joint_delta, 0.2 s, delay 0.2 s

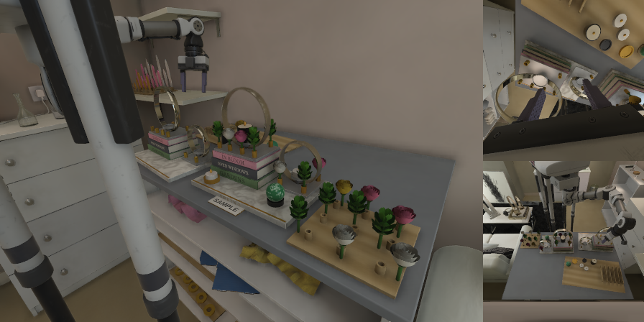R joints -44 111 92 80 65 103 -41, 774 38 253, -20 6 -98, 7 -99 -7, 72. Torso joints 664. Base. Camera -133 -405 351, 88 26 -39, 25 -96 -7

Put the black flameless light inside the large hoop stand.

R616461557462592512701500 B500500500
